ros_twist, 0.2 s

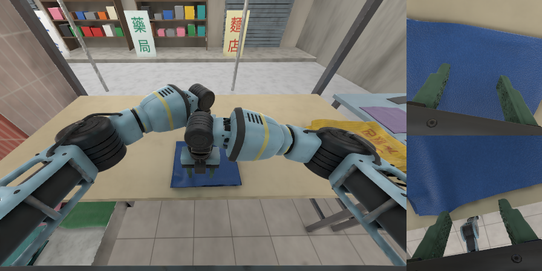R 440 9 882, 0 0 -100, -1 -100 0, 62. L 611 6 880, 4 -1 -100, -1 -100 1, 62. Base. Head 0 45. Camera 194 0 1318, 71 0 -71, 0 -100 0

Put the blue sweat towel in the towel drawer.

right_twist: {linear: {x: 0.000, y: 0.000, z: 0.000}, angular: {x: 0.00, y: 0.00, z: 0.00}}
right_gripper: {position: 0.062}
left_twist: {linear: {x: 0.000, y: 0.000, z: 0.000}, angular: {x: 0.00, y: 0.00, z: 0.00}}
left_gripper: {position: 0.062}
cmd_vel: {linear: {x: 0.060, y: -0.093}, angular: {z: 0.00}}
head: {pan: 0.00, tilt: 0.00}
